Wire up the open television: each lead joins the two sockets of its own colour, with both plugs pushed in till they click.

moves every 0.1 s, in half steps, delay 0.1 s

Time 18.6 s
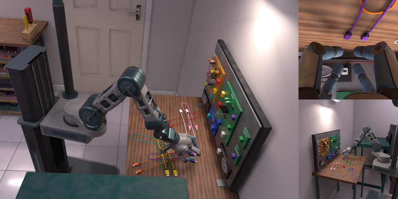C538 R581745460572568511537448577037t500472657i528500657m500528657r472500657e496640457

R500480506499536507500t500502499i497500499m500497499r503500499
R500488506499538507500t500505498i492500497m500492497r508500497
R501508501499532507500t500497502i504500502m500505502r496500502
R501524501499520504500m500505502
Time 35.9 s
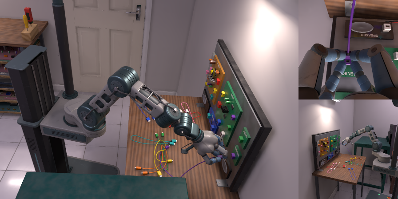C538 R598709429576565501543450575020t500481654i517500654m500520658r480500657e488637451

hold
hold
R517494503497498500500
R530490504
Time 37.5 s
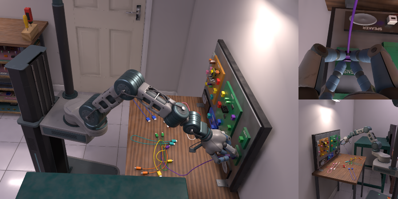C538 R607707430575566501542451576020t500481654i517500654m500520658r480500657e495640452

R523498503
R523498503
R525498503
R525500503
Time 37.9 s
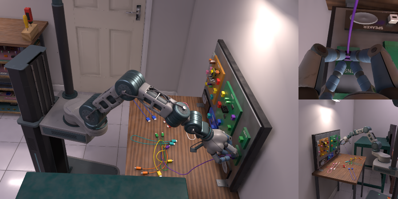C538 R608706429575566500543451576020t500481654i516500653m500520658r480500657e496641452

hold
hold
hold
R507500501t500521488i467500475
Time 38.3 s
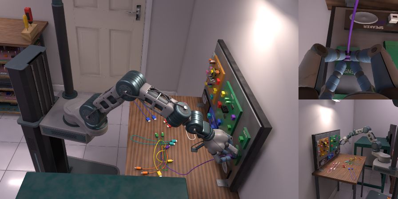C538 R608707430574567500543452576020t500481654i516500653m500520658r480500657e497641452

R497500500t500508497i488500493
R494500500t500499500i501500500m500501500r499500500
R493500501t500497500i503500500m500504500r496500500
R470494501t500496500i504500500m500506500r494500500
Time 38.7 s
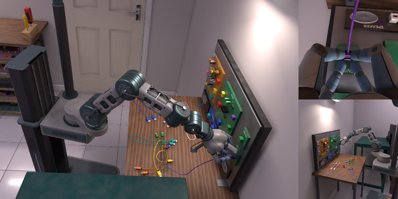C538 R608706430576565500542451577023t500479655i519500654m500520658r480500658e495640452

R445484501t500492501i509500502m500510500r490500500
R426466500t500491502i510500503
R424458503t500495502i507500503m500505500
R426462525500492503500i504500502
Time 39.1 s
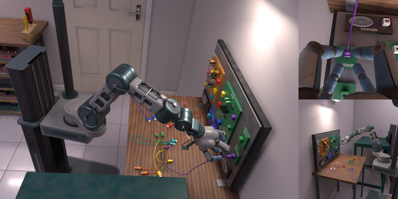C538 R598703430576565500542451577038t500471656i526500656m500528658r472500658e487635453

R435472551500482506500
R455494576500472508500
R476518595500464508500i501500500
R489532602500460508500
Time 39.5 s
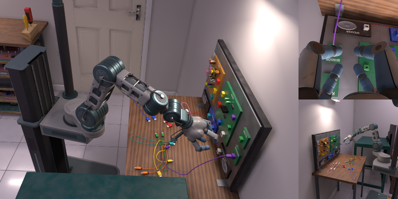C538 R584698442573568510532453582041t500470657i529500657m500530658r470500658e474629456

R494534602501460507500
R494534602501460507500
R494534602500460506500
R494534602500460506500
